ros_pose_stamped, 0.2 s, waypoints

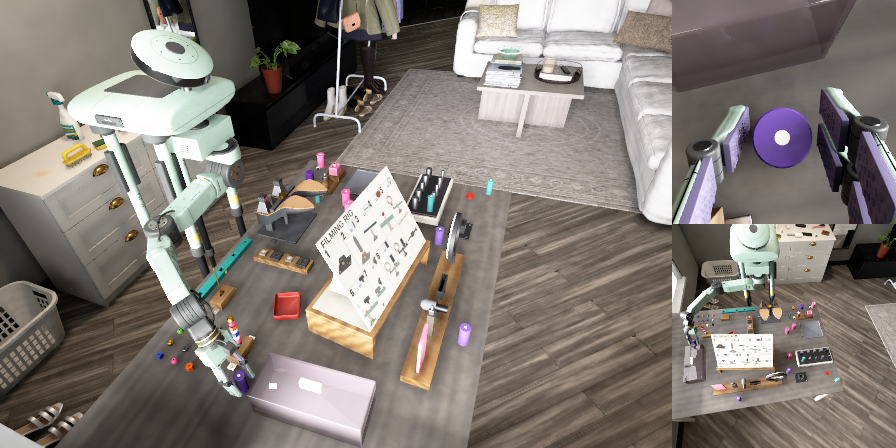R 642 -609 45, 49 -9 -87, -17 -99 0, 48. Base. Camera 1183 -1060 1063, -35 70 -62, 92 39 -6
pose: {position: {x: 0.6418, y: -0.6086, z: 0.0446}, orientation: {x: 0.963, y: -0.082, z: 0.255, w: 0.023}}
gripper: {position: 0.0484}
base: {forward: 0.0000, left: 0.0000, turn_left: 0.000}

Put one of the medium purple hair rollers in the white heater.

pose: {position: {x: 0.6421, y: -0.6089, z: 0.0438}, orientation: {x: 0.963, y: -0.083, z: 0.256, w: 0.024}}
base: {forward: -0.0001, left: 0.0000, turn_left: 0.000}
